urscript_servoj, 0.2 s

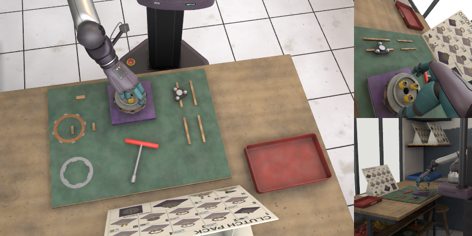R joints 82 70 75 108 -47 40 -46, 478 -115 918, 0 0 -100, 65 76 0, 87, tips 15 -4 124, 24 98 126, 6 98 125, -10 40 66, -21 39 60. Torso joints 707. Base. Camera 1056 -9 1949, -42 4 -90, 0 100 4
servoj([1.4298, 1.2144, 1.3065, 1.8825, -0.8210, 0.6954, -0.7957])
rq_move(23)
set_thumb([0.015, -0.004, 0.124])
set_index([0.024, 0.098, 0.126])
set_middle([0.006, 0.098, 0.125])
set_ring([-0.010, 0.040, 0.066])
set_little([-0.021, 0.039, 0.060])
set_torso([0.707])
set_base([0.000, 0.000, 0.0000])

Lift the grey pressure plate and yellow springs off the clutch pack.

servoj([1.4184, 1.2403, 1.2757, 1.8788, -0.8469, 0.6710, -0.7990])
set_base([0.000, 0.000, 0.0005])
